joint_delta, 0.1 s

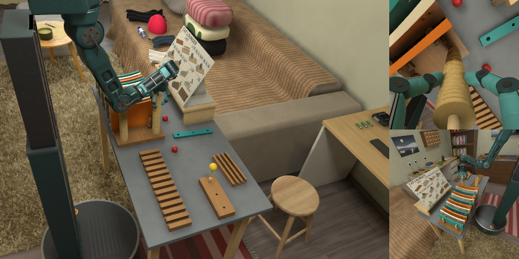R joints -18 13 101 45 -114 99, 395 209 986, 0 0 -100, 48 -88 0, 32, tips 0 -25 151, 22 13 151, -20 12 151. Torso joints 832. Base. Camera 27 -1074 2014, 31 68 -66, 94 -32 11

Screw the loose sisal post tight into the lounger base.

R499467548471596637485t500522489i472483482m528484482 B500500500
